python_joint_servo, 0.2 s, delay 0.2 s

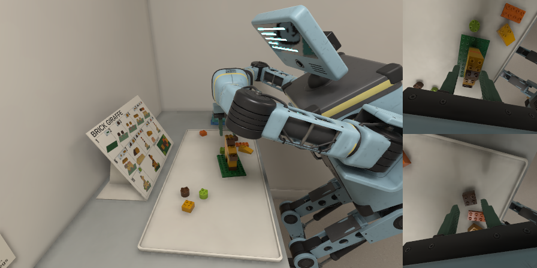R joints 142 56 -104 127 -81 86 -46, 416 -234 76, 0 -1 -100, -90 -44 0, 44. L joints 142 12 -91 97 109 -90 5, 448 -16 155, -1 -1 -100, -99 -17 1, 41. Torso joints 311. Base. Camera 441 766 531, 13 -89 -44, -99 -12 -5
right.servo_j([2.475, 0.970, -1.808, 2.221, -1.414, 1.492, -0.800])
right.gripper.move(0.044)
left.servo_j([2.476, 0.204, -1.588, 1.690, 1.900, -1.575, 0.084])
left.gripper.move(0.041)
torso.move(0.311)
base.move(0.000, 0.000, 0.000)

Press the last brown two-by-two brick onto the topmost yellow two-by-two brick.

right.servo_j([2.443, 0.961, -1.826, 2.228, -1.452, 1.463, -0.783])
left.servo_j([2.428, 0.453, -1.607, 1.734, 1.843, -1.609, -0.280])
left.gripper.move(0.044)
torso.move(0.313)
